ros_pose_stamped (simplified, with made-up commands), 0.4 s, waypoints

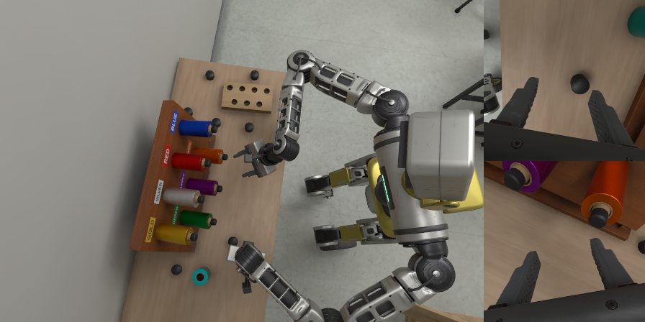R 486 -158 166, 62 -3 -79, 30 -92 26, 60. L 518 134 125, 7 -1 -100, 94 -35 7, 60. Base. Camera 513 81 1228, -3 -23 -97, -99 13 0
right_pose: {position: {x: 0.4858, y: -0.1583, z: 0.1665}, orientation: {x: 0.927, y: 0.186, z: 0.317, w: 0.078}}
right_gripper: {position: 0.0595}
left_pose: {position: {x: 0.5183, y: 0.1344, z: 0.1249}, orientation: {x: 0.820, y: 0.571, z: 0.026, w: 0.022}}
left_gripper: {position: 0.0597}
base: {forward: 0.0000, left: 0.0000, turn_left: 0.000}

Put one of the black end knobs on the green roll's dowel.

right_pose: {position: {x: 0.4474, y: -0.2823, z: 0.1030}, orientation: {x: 0.963, y: 0.246, z: 0.103, w: 0.024}}
right_gripper: {position: 0.0603}
left_pose: {position: {x: 0.5504, y: 0.0890, z: 0.0731}, orientation: {x: 0.783, y: 0.622, z: 0.000, w: 0.000}}
base: {forward: 0.0001, left: 0.0000, turn_left: 0.000}
